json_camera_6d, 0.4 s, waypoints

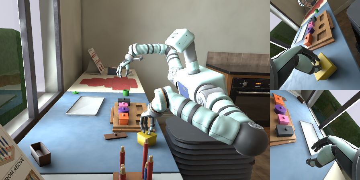R -81 -98 1395, -5 97 26, -82 10 -56, 32, tips 13 17 105, 20 61 106, 6 62 105. L 53 174 855, -5 96 26, 59 24 -77, 10, tips 13 -28 105, 20 -51 105, 5 -51 105. Base. Camera 1247, 5 -96 -26
{"right": {"position": [-0.081, -0.098, 1.395], "rotation": [0.564, 0.240, -0.790, -0.824, 0.103, -0.557], "gripper": 0.032, "thumb": [0.013, 0.017, 0.105], "index": [0.020, 0.061, 0.106], "middle": [0.006, 0.062, 0.105]}, "left": {"position": [0.053, 0.174, 0.855], "rotation": [0.806, -0.119, 0.580, 0.590, 0.235, -0.772], "gripper": 0.010, "thumb": [0.013, -0.028, 0.105], "index": [0.020, -0.051, 0.105], "middle": [0.005, -0.051, 0.105]}, "base": [0.000, 0.000, 0.000]}

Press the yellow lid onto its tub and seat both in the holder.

{"right": {"position": [-0.081, -0.098, 1.395], "rotation": [0.564, 0.239, -0.790, -0.824, 0.104, -0.557], "gripper": 0.032, "thumb": [0.013, 0.017, 0.105], "index": [0.020, 0.061, 0.106], "middle": [0.006, 0.061, 0.105]}, "left": {"position": [0.052, 0.141, 0.865], "rotation": [0.842, -0.105, 0.529, 0.538, 0.241, -0.808], "gripper": 0.000, "thumb": [0.013, -0.032, 0.104], "index": [0.020, -0.049, 0.105], "middle": [0.005, -0.049, 0.104]}, "base": [0.000, 0.000, 0.000]}
